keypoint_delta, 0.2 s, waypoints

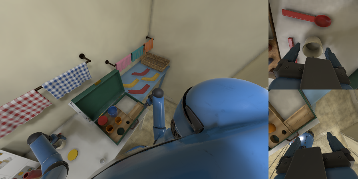R 146 709 386, -8 99 15, 87 0 49, 94. L -625 878 107, 0 100 0, 60 0 80, 89. Base. Head -29 51. Camera 925, 1 79 62, 100 -1 0

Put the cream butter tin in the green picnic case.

R500500500 L501501500492500492505499508 B500500500
